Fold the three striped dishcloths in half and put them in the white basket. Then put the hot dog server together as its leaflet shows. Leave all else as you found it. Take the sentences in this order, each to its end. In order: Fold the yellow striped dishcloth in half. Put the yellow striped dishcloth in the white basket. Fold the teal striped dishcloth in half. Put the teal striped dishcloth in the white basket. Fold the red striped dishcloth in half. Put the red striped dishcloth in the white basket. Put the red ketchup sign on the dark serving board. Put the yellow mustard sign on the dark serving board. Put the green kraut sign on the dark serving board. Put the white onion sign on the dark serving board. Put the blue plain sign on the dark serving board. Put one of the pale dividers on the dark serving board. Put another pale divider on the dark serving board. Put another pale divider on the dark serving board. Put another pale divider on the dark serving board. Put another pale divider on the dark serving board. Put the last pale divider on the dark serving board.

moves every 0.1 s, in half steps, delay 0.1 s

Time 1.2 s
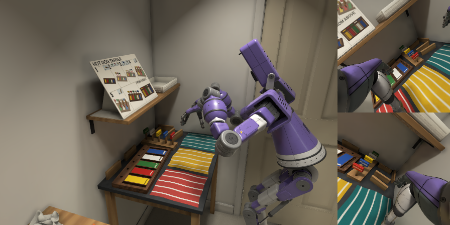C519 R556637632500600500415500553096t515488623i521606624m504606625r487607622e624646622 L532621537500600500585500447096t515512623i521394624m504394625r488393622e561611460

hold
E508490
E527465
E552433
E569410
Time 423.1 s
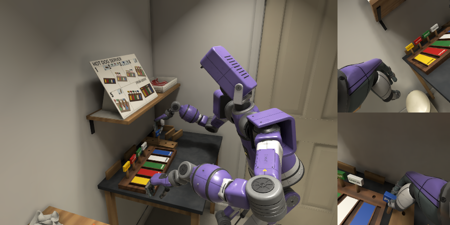C519 R476660598487594468406499535009t516534625i521558626m504558625r487555622e572645593 L482660441477597511588526460025t515473624i521433625m504433626r487433622e562604369

R476500478500496500500t498517494
R478502477500496500500
R478502477500494500500
R476502478500494500500
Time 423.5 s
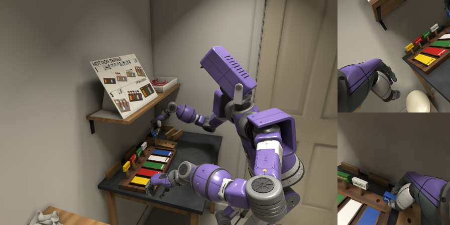C519 R471660594489594468405499532009t515534625i521558626m504558625r487555622e568645593 L482660441477597511588526460025t515473624i521433625m504433626r487433622e562604369

R476502478500496500500
R478502477500496500500
R478502474498496501500
R478502474498494501500
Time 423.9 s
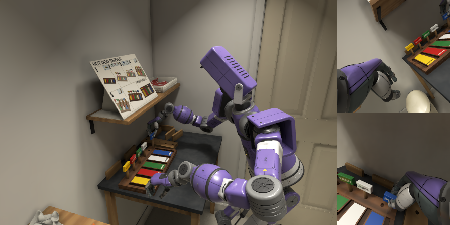C519 R466661588490594467404500528009t515534625i521558626m504558625r487555622e562645592 L482660441477597511588526460025t515473624i521433625m504433626r487433622e562604369

R482502479
R485502484501496502500
R489502486
R493502490
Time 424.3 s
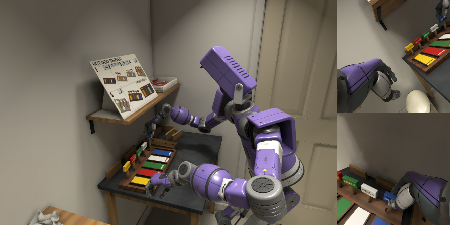C519 R462661584491594467403499525009t515534625i521558626m504558625r487555622e560645590 L482660441477597511588526460025t515473624i521433625m504433626r487433622e562604369

hold
hold
R500500500
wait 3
R499502498
R499504498503500500500
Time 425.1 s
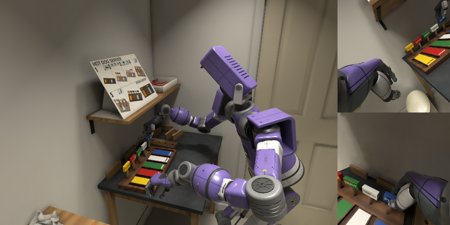C519 R461662583490594467403499525009t515534625i521558626m504558625r487555622e559645590 L482660441477597511588526460025t515473624i521433625m504433626r487433622e562604369

R497504500
R497504500503500500500t497517494m501497498r501495498
R499504498
R500506500
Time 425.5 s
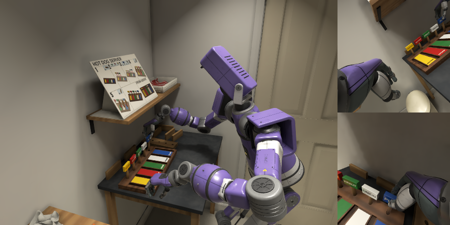C519 R461663582490594469403498525009t515534625i521558626m504557625r487555622e559645590 L482660441477597511588526460025t515473624i521433625m504433626r487433622e562604369

R500506500
R500506500
R500506500
R500508500
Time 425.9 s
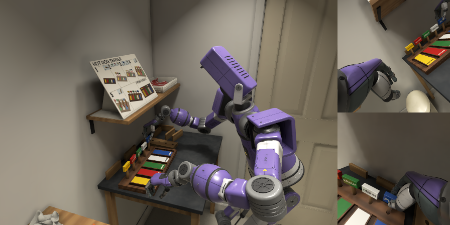C519 R461664582490594469403498525009t515533625i521558626m505557624r488555622e559646589 L482660441477597511588526460025t515473624i521433625m504433626r487433622e562604369

R500508500
R500506500
R500506500
R500508500
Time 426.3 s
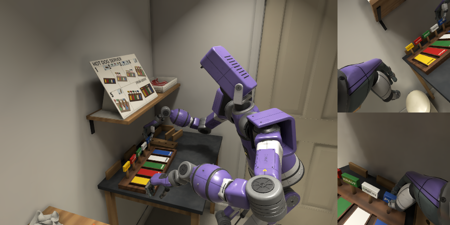C519 R461666582490594469403498525009t515533625i521558626m505557624r488555622e559646589 L482660441477597511588526460025t515473624i521433625m504433626r487433622e562604369

R500508500
R500508500
R500506500
R502506499
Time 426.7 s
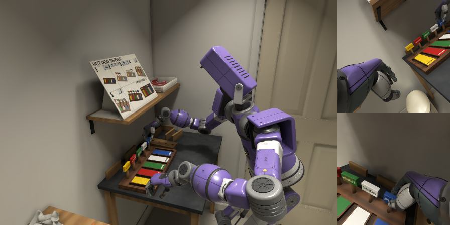C519 R461667582490594469403498525009t515533625i521558626m505557624r488555622e560647589 L482660441477597511588526460025t515473624i521433625m504433626r487433622e562604369

Rt498517494i500489496m500498499
hold
R500500500
hold
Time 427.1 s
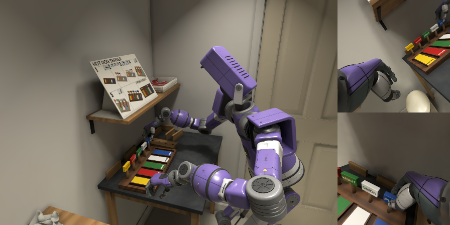C519 R461667582490594469403498525009t515533625i521558626m505557624r488555622e560647589 L482660441477597511588526460025t515473624i521433625m504433626r487433622e562604369

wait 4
Rt499509498i500495499m500499500r500498499
Rt499500500i500499500m500499500r500499500
Rt500499500i500501500m500501500r500501500
Rt500499500i500502500m500502500r500502500
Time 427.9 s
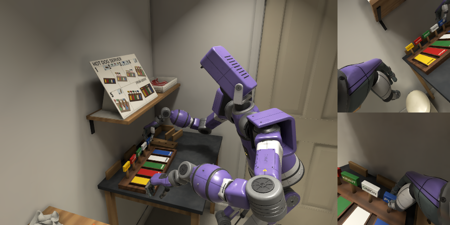C519 R461667582490594469403498525012t515532625i521558627m504558625r487556622e560647589 L482660441477597511588526460025t515473624i521433625m504433626r487433622e562604369

Rt500499500i500502500m500503500r500503500
Rt500498500i500503500m500503500r500503500
Rt500493499i500509499m500509500r500511500
Rt500493499i500510499m500510500r500512499
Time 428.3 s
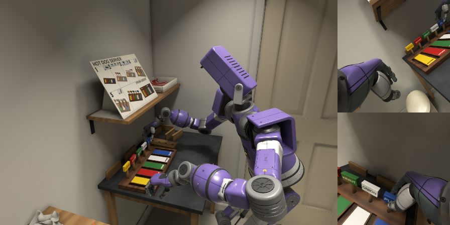C519 R461667582490595469403498525017t515530625i521561626m504561625r487559622e560647589 L482660441477597511588526460025t515473624i521433625m504433626r487433622e562604369

Rm500507500
Rm500503501
hold
hold
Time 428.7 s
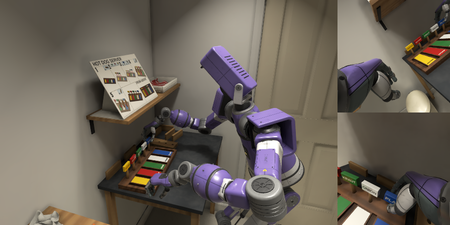C519 R461667582490595469403498525032t515524624i521570626m504570625r487570621e560647589 L482660441477597511588526460025t515473624i521433625m504433626r487433622e562604369

Ri500499500
hold
hold
hold
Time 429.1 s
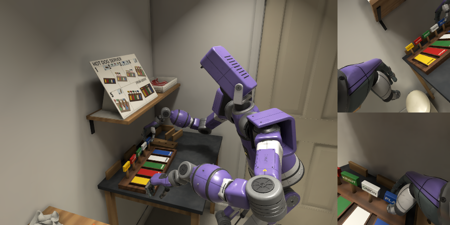C519 R461667582490594469403498525032t515523624i521570626m504570625r487570621e560647589 L482660441477597511588526460025t515473624i521433625m504433626r487433622e562604369

hold
hold
hold
hold
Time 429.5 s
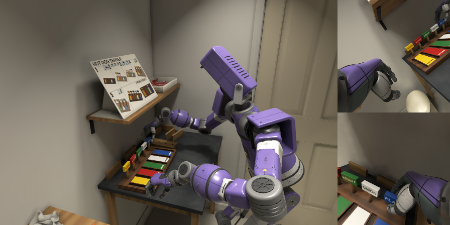C519 R461667582490595469403498525032t515523624i521570626m504570625r487570621e560647589 L482660441477597511588526460025t515473624i521433625m504433626r487433622e562604369

R500486500
R501472502
R506464508
R512468516502502499500
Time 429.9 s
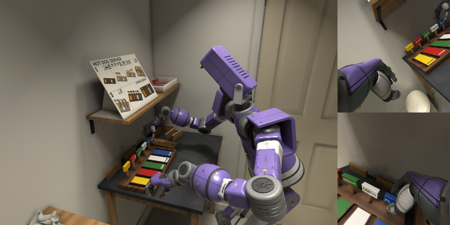C519 R461664582490594469403498525032t515523624i521570626m504570625r487570621e559646589 L482660441477597511588526460025t515473624i521433625m504433626r487433622e562604369

R529478529503506498500
R547494540505510496500
R559498549506514495500
R564500552508516494500
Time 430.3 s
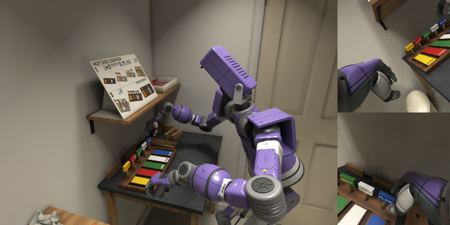C519 R469660590490596472405499530032t515523624i521570626m504570625r487570621e567644594 L482660441477597511588526460025t515473624i521433625m504433626r487433622e562604369

R562500554511516494500
R556502553511512494500
R554502552508510494500
R551504552508508494500
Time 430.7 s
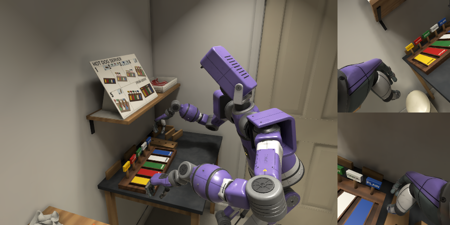C519 R480660600491597479408500539032t515523624i521570626m504570625r487570621e576644596 L482660441477597511588526460025t515473624i521433625m504433626r487433622e562604369

R550508555509508496500
R550510555509508496500
R548512554508508494500
R549514556508508494500
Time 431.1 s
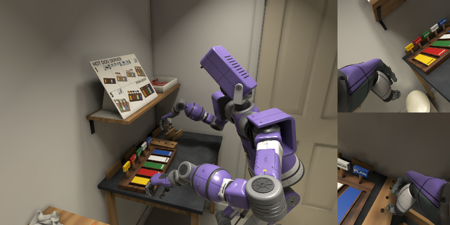C519 R493661614493599487411500546032t515523624i521570626m504570625r487570621e586644596 L482660441477597511588526460025t515473624i521433625m504433626r487433622e562604369

R548516554508508497500
R545516554508508497500
R541518552508506494500
R540520550508506494500
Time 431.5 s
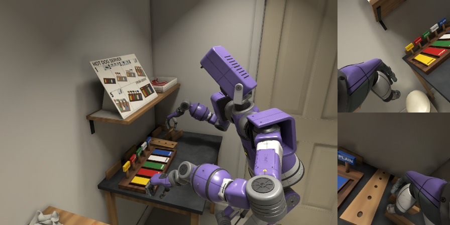C519 R503665626495600492414500551032t515523624i521570626m504570625r487570621e593644595 L482660441477597511588526460025t515473624i521433625m504433626r487433622e562604369

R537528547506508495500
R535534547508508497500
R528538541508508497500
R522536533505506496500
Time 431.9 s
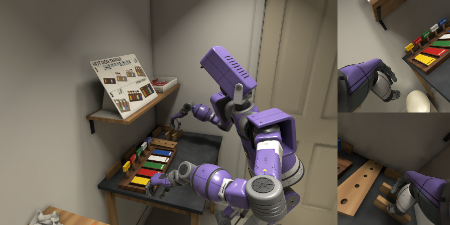C519 R511671637498600498417500555032t515523624i521570626m504570625r487570621e597645593 L482660441477597511588526460025t515473624i521433625m504433626r487433622e562604369

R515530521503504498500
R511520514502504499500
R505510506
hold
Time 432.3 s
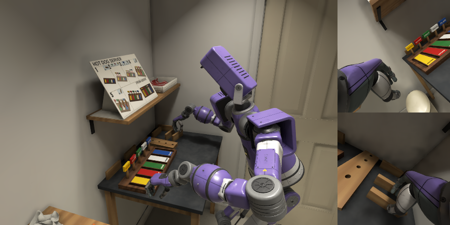C519 R514677641500600500419500558032t515523624i521570626m504570625r487570621e598646592 L482660441477597511588526460025t515473624i521433625m504433626r487433622e562604369

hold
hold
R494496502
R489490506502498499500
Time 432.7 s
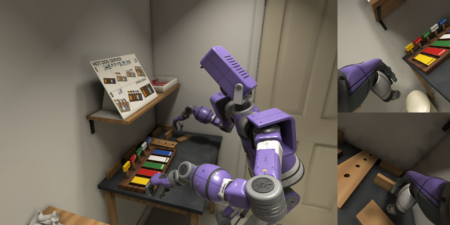C519 R514677641500600500419500558032t515523624i521570626m504570625r487570621e597646593 L482660441477597511588526460025t515473624i521433625m504433626r487433622e562604369

R482486509502496499500
R478486511500496500500
R477490512500496500500
R472494513500496500500
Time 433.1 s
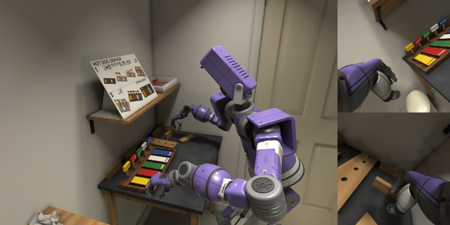C519 R510674643500600500417500556032t515523624i521570626m504570625r487570621e593643596 L482660441477597511588526460025t515473624i521433625m504433626r487433622e562604369

R466498515500496500500
R465502516500496500500
R468508517501496502500
R472512513501496502500
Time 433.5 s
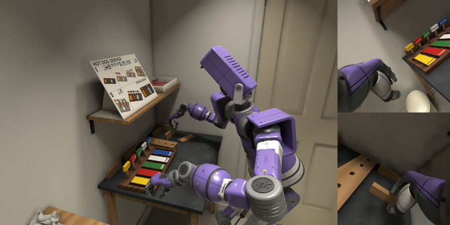C519 R503674647500600500416500554032t515523624i521570626m504570625r487570621e586640599 L482660441477597511588526460025t515473624i521433625m504433626r487433622e562604369

R483514507
R492514503
R497514500
R500512500
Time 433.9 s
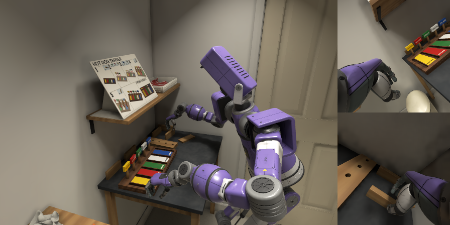C519 R500677648500600500415500552032t515523624i521570626m504570625r487570621e584640599 L482660441477597511588526460025t515473624i521433625m504433626r487433622e562604369

hold
R500502500
hold
hold
R500504500
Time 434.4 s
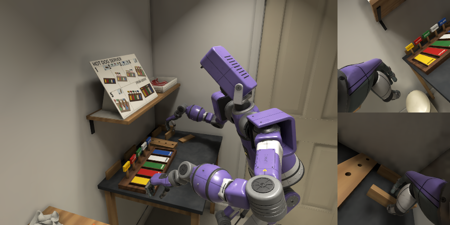C519 R500678648500600500415500553032t515523624i521570626m504570625r487570621e584640599 L482660441477597511588526460025t515473624i521433625m504433626r487433622e562604369

R500508500
R500514500
R500516500500498500500
R500518500
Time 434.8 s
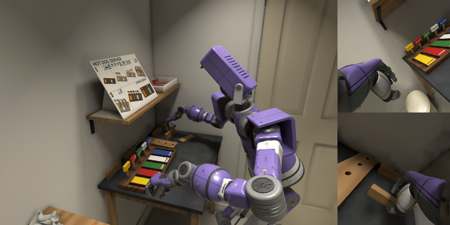C519 R500681648500600500415500552032t515523624i521570626m504570625r487570621e584641598 L482660441477597511588526460025t515473624i521433625m504433626r487433622e562604369

R500518500
R500516500
R500514500
R500510500
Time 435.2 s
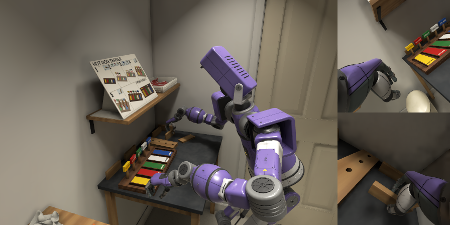C519 R500684648500600500414500552032t515523624i521570626m504570625r487570621e584642597 L482660441477597511588526460025t515473624i521433625m504433626r487433622e562604369

R500508500
hold
hold
hold
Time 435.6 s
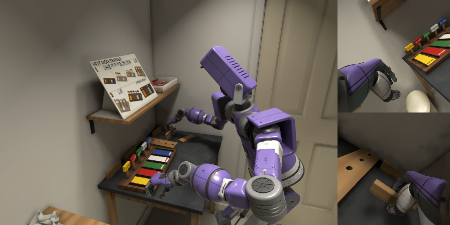C519 R500686648500600500414500552032t515523624i521570626m504570625r487570621e584642597 L482660441477597511588526460025t515473624i521433625m504433626r487433622e562604369

Rt500505500i500494500m500495500r500496500
hold
Ri500494500m500495500r500496500
Rt500504500i500494500m500495500r500496500
Rt500504500i500494500m500495500r500496500
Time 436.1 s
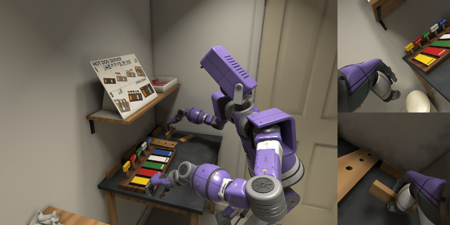C519 R500686648500600500414500552020t515529624i521562626m504564626r487565621e584642597 L482660441477597511588526460025t515473624i521433625m504433626r487433622e562604369

Rt500504500i500494500m500494500r500496500
Rt500504500i499493499m500494499r500496500
Rt500499500i499499499m500494500r500496500
Rt501505499i499496499m500499500r500493500
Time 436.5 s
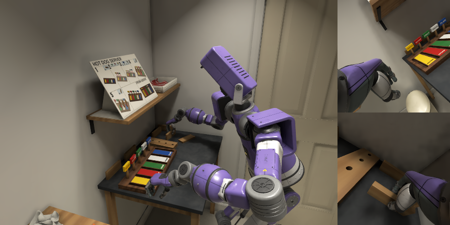C519 R500685648500600500414500552014t515529625i521558626m504558626r487560621e584642597 L482660441477597511588526460025t515473624i521433625m504433626r487433622e562604369

Rt501513497i500494498m500499499r500492500
Rt502519494i500490497m500498498
Rt502519493i500490496m500496497r501497499
Rt501519494i499488496m500495498r501495498
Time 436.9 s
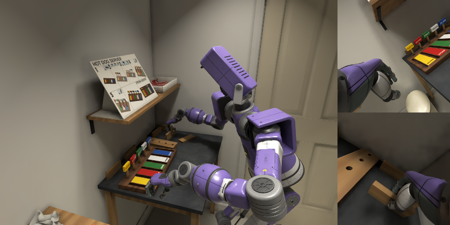C519 R500685648500600500414500552011t516531624i521557626m504558625r487556622e584642597 L482660441477597511588526460025t515473624i521433625m504433626r487433622e562604369

hold
Rr500496498
hold
hold
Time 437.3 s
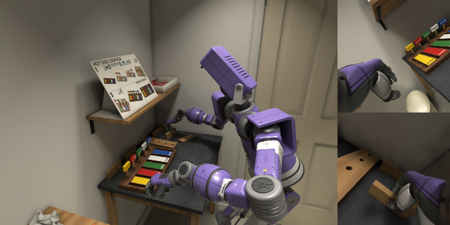C519 R500685648500600500414500552011t516531624i521557626m504557625r487555622e584642597 L482660441477597511588526460025t515473624i521433625m504433626r487433622e562604369

R498486501
R500468500497500500500
R502458496
R506456488500498500500
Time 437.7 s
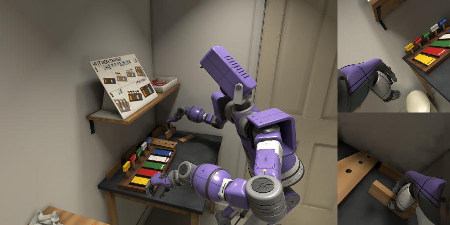C519 R500681648500600499414500552011t516531624i521557626m504557625r487555621e584641598 L482660441477597511588526460025t515473624i521433625m504433626r487433622e562604369

R519458466500490500500
R531464445500482500500
R531476435499478498500t499519494m500497499r501498499
R521484435499478498500
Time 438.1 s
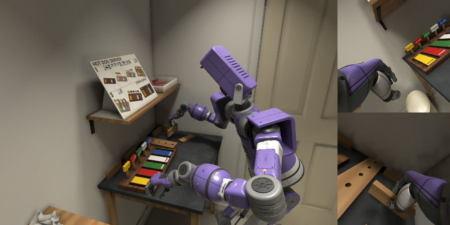C519 R504673639500600500410500544011t516531624i521557626m504557625r487555621e590641598 L482660441477597511588526460025t515473624i521433625m504433626r487433622e562604369

R514492438500478500500
R508496440500476500500
R504496442497476500500
R503496440497476500500
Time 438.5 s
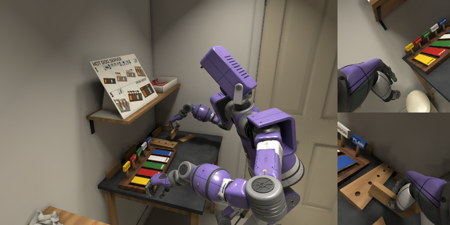C519 R507671624500600500403500525011t515531624i521557626m504557625r488556622e597643595 L482660441477597511588526460025t515473624i521433625m504433626r487433622e562604369

R500498443500476500500
R496496441500474500500
R494496438497472500500
R492498442497474500500
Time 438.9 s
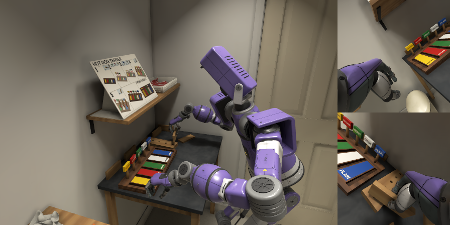C519 R507670611500600499400500506011t515531624i521557626m504557625r488556622e599644594 L482660441477597511588526460025t515473624i521433625m504433626r487433622e562604369

R490498443500474500500
R489498441500474500500
R486498441498474501500e487504500
R484500442498474501500
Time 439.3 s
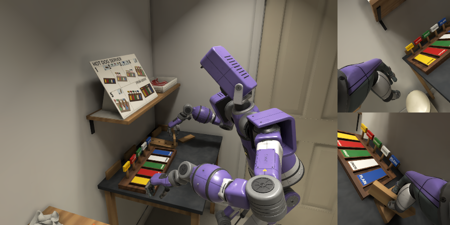C519 R504670598500600500401500487011t515531624i521557626m504557625r488556622e597644594 L482660441477597511588526460025t515473624i521433625m504433626r487433622e562604369

R484500442500474500500
R484500442500474500500t498518494
R483498440498474501500
R480498440498474501500
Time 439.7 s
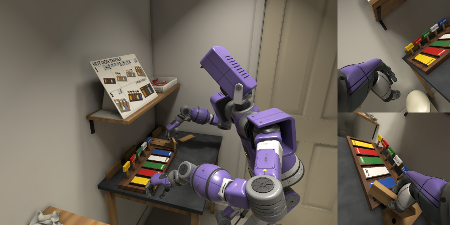C519 R501670587500600500405500470011t515531624i521557626m504557625r488556622e595643595 L482660441477597511588526460025t515473624i521433625m504433626r487433622e562604369

R480500440500474500500
R480500440500474500500
R479500438498474501500
R479500438498474501500
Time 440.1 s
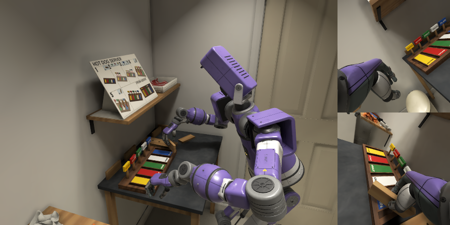C519 R496670572500600500414500450011t515531624i521557626m504557625r488556622e586641598 L482660441477597511588526460025t515473624i521433625m504433626r487433622e562604369

R478500439500474500500
R478498439500474500500e452500499
R476498438498474501500e448504494
R476500438498474501500e447506489
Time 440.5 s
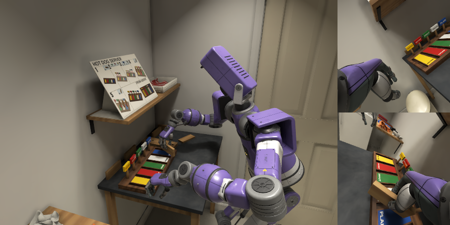C519 R491670559500600500425500434011t515531624i521557626m504557625r488556622e576641598 L482660441477597511588526460025t515473624i521433625m504433626r487433622e562604369

R474500437500474500500
R472500439500476500500
R472500439497478500500
R470500440497478500500
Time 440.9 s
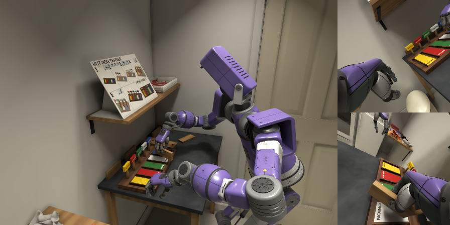C519 R485670545501600500439500421011t515531624i521557626m504557625r488556622e563643594 L482660441477597511588526460025t515473624i521433625m504433626r487433622e562604369

R470500440498476501500
R468500439500478503500
R467502442500480500500
R466504441500480500500
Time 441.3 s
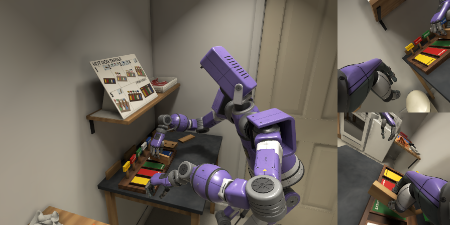C519 R479671534500600499451500413011t515531624i521557626m504557625r488556622e553644588 L482660441477597511588526460025t515473624i521433625m504433626r487433622e562604369

R465506439500480500500
R463510440498482501500
R462512441498484501500
R463514443501484502500
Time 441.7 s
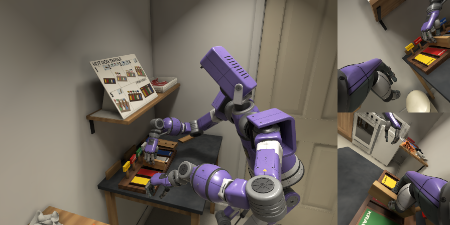C519 R470673519501600499466499406011t515531624i521557626m504557625r488556622e538646574 L482660441477597511588526460025t515473624i521433625m504433626r487433622e562604369

R467512449501486502500
R471510454498488501500
R478508467498492501500
R486506481500494500500
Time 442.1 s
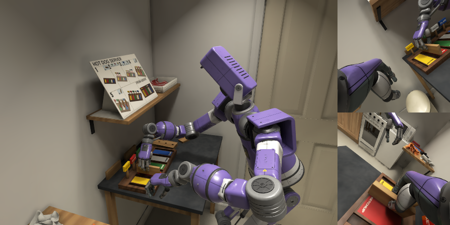C519 R464676509500600499474499403011t515531624i521557626m504557625r488556622e531644565 L482660441477597511588526460025t515473624i521433625m504433626r487433622e562604369

R493502490
hold
hold
hold
hold
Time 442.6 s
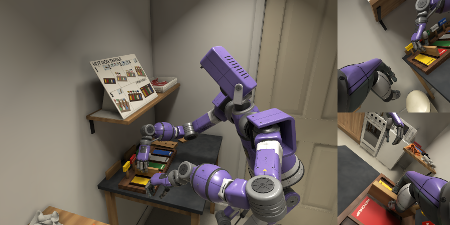C519 R463676508501600499476499403011t515531624i521557626m504557625r488556622e530644564 L482660441477597511588526460025t515473624i521433625m504433626r487433622e562604369

R500502500498502501500
R500504500
R498504501498502501500i500489496m500498499r500496498
R498504501498504501500
